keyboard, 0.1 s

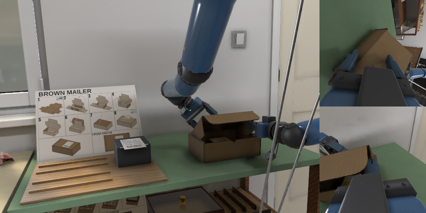R 347 263 1013, -23 8 97, 97 5 23, 2. L 198 274 1088, 72 69 -4, 62 -67 -41, 84. Base. Camera 376, -1 17 99, 100 4 0

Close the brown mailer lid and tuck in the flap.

R> x2
